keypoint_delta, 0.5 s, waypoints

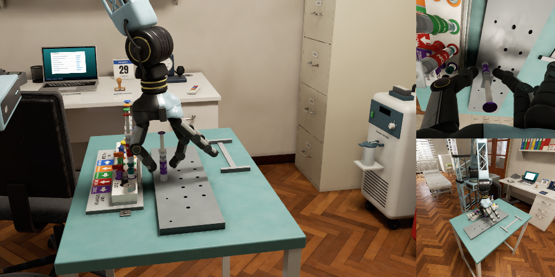R -115 400 949, 5 100 2, 94 -6 34, 30, tips 0 -28 176, 30 125 157, 0 26 178, -30 122 159. Camera 466, 0 34 94, 100 1 0

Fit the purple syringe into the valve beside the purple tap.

R500502500514498505486500495t500507500m500491500r500503497
